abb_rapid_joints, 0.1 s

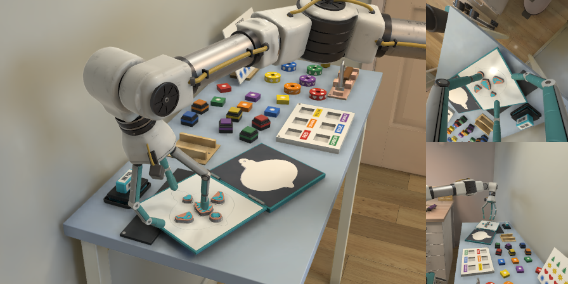R joints 106 -11 -98 53 103 -108 62, 627 86 64, -17 -32 -93, 98 0 -18, 79, tips 0 -46 199, 40 23 199, -40 23 199. Torso joints 252. Base. Camera 334 824 648, 26 -83 -50, -95 -30 0
MoveAbsJ [105.8,-11.1,-98.4,53.4,103.3,-108.0,61.9], vmax, fine, tool0;
g_MoveTo 78.7;
Set_thumb [0.0,-45.9,199.4];
Set_index [39.8,22.5,199.1];
Set_middle [-39.6,22.5,199.4];
Set_torso [252.4];
Set_base [0.0,0.0,0.0];

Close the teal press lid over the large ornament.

MoveAbsJ [104.7,-12.9,-99.2,50.7,102.4,-108.0,60.6], vmax, fine, tool0;
g_MoveTo 78.9;
Set_thumb [0.0,-45.7,199.5];
Set_index [39.5,22.6,199.1];
Set_middle [-39.2,22.4,199.4];
Set_base [-0.1,0.2,0.0];
